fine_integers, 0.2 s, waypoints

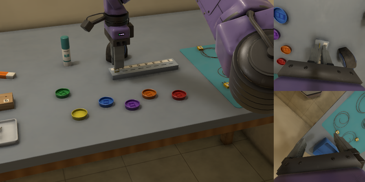R 587 16 140, 0 0 -100, 0 100 0, 94. L 481 619 48, 0 0 -100, 81 58 0, 15. Camera -418 293 537, 82 24 -52, 28 -96 0
58668,1628,13992,-3,31414,2,9400,48110,61907,4802,14397,27908,-13,1485

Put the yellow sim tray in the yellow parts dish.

58651,1604,14010,-1,31414,3,9400,48123,61927,3742,14401,27890,11,1485
